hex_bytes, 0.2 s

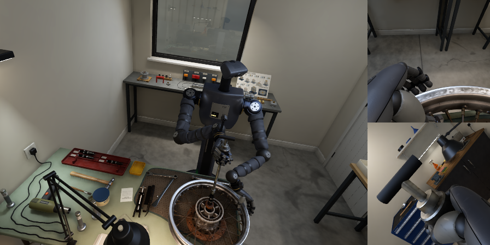R 277 610 682, 56 8 -82, -83 2 -56, 0, tips 16 52 117, 20 56 125, 5 37 119, -12 45 120, -26 65 109. L 476 1054 721, -7 79 -60, -99 -10 -2, 52, tips 15 -13 124, 21 -80 125, 4 -80 125, -12 -80 121, -28 -83 109. Base. Camera 1157, 6 54 84, 99 -11 0

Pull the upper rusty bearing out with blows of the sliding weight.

800800800800800800FFF8008008008008008008008008008008008008008008007FC802739800800800769800800800800800800800800800800800800800800800800800800
